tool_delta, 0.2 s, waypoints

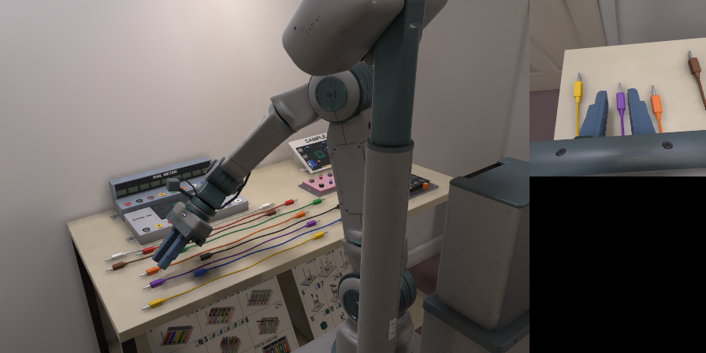R -245 511 780, -63 66 -42, -55 1 83, 22. Base. Camera 570, -2 39 92, 100 5 0

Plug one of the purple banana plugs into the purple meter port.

R481503527500512500500
